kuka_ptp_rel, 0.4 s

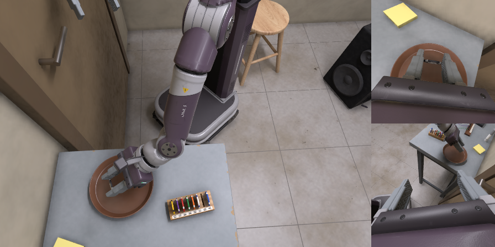R joints 3 10 66 91 91 53 -6, 386 -29 283, 19 79 -58, 96 -2 29, 94. L joints 22 87 41 16 -75 -35 -137, 650 291 66, 76 -29 -58, -36 -93 -1, 38. Torso joints 889. Camera 618 548 751, -31 -33 -89, -72 69 0

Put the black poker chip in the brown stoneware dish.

R: PTP_REL {A1 -0.02, A2 0.13, A3 0.02, A4 -0.12, A5 0.02, A6 -0.01, A7 -0.01}
L: PTP_REL {A1 -0.11, A2 1.17, A3 -1.17, A4 -0.06, A5 0.03, A6 0.09, A7 0.08}
L: GRIP(34.3)
